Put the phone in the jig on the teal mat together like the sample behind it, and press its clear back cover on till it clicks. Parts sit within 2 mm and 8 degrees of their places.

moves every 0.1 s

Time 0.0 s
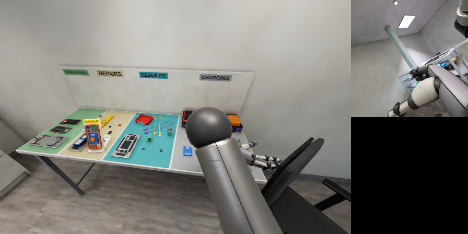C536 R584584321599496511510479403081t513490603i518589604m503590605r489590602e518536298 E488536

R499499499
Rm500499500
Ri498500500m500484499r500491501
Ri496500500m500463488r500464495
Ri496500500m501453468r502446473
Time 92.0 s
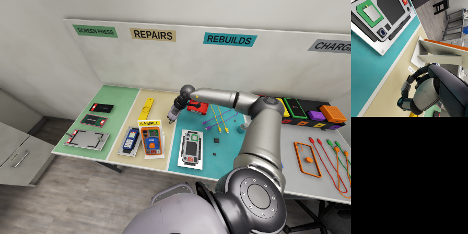C555 R499637351482588544447530420010t515523591i515555592m506537555r492535549e575573312 E479555

B454467464
B459471468
B466475473
B474480479
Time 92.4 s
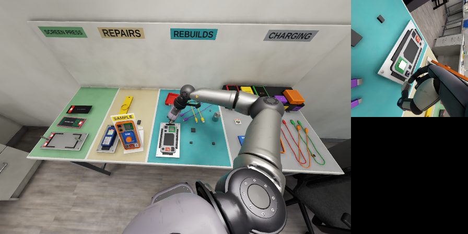C555 R498637351482588545447530420010t515523591i515555592m506537555r492535549e578573311 E479555

B482486485
B490493492
hold
hold
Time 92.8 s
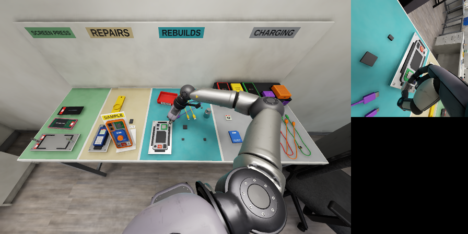C555 R498637351482588545447530420010t515523591i515555592m506537555r492535549e575573313 E479555

hold
hold
hold
hold
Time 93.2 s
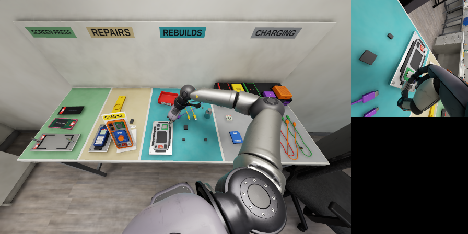C555 R499637351483588544447530420010t515523591i515555592m506537555r492535549e576573312 E479555

hold
hold
R496501486497497497500
R492502473494493494500
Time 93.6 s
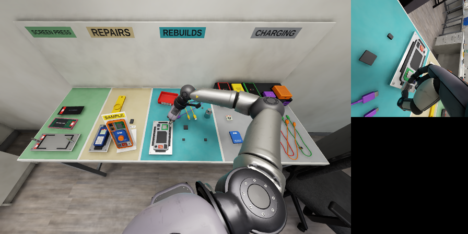C555 R499637350483588544448530420010t515523591i515555592m506537555r492535549e576573312 E479555

R488503459490488490500
R486504453486485487500
R486505448483481486500
R485505447481480486500
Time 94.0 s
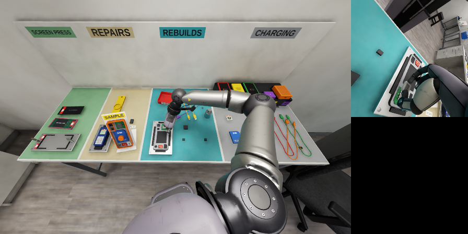C555 R495639336489595528465523409010t515523591i515555592m506537555r492535549e570573316 E479555

R485505448481479488500
R486505451483481489500
R488508457486485492500
R491512465489488494500
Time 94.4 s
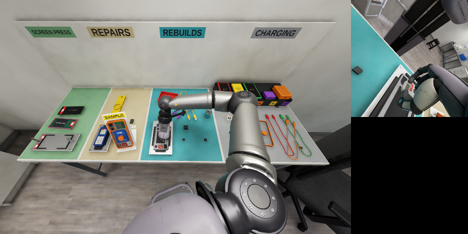C555 R490641318498600507489506401010t515523591i515555592m506537555r492535549e559574321 E479555

R494515477493493497500
R496515487
R498511494
hold
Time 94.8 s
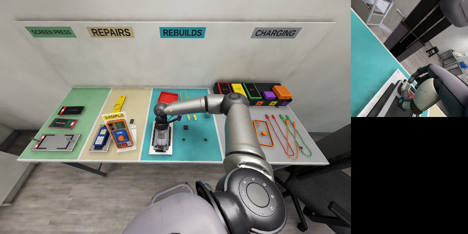C555 R489646312500600500495500400010t515523591i515555592m506537555r492535549e554577322 E479555

hold
hold
hold
R499503500498499496500
R498506500497499493500
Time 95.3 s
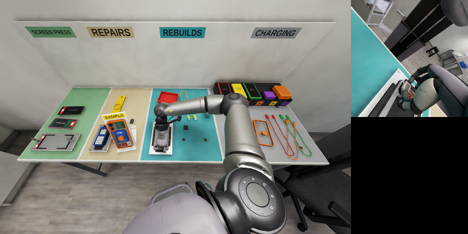C555 R489646312500600500495500400010t515523591i515555592m506537555r492535549e554578322 E479555

R499507499497499493500e487507502
R499506499e492506501
R499503499e497505500
R498502499
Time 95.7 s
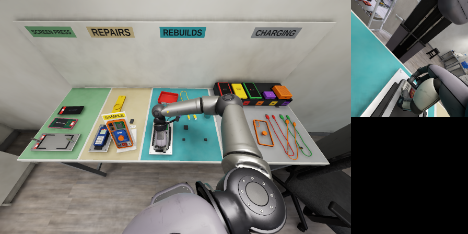C555 R489649312507600497496497400010t515523591i515555592m506537555r492535549e551579323 E479555

hold
R499500500
R500500500
R501501500t499502499i501495498m500501499r499501499
hold
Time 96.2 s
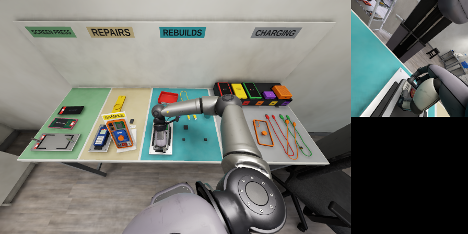C555 R489649312507600497496497400011t515523591i515555592m506537554r492535548e550580323 E479555

R500501499
hold
hold
Rt500501500i500497499
R499500499t499500500i500499500
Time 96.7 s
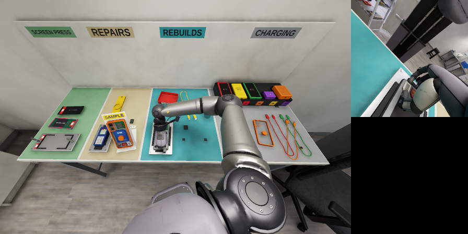C555 R489649312507600497496498400011t514523591i515555592m506538554r491536548e550580323 E479555

Rt500498500i500502500
R499499499t500497500i500503500
R500493499t500497500i500504500
R502485499t500499500i499503500m500499503r500499503
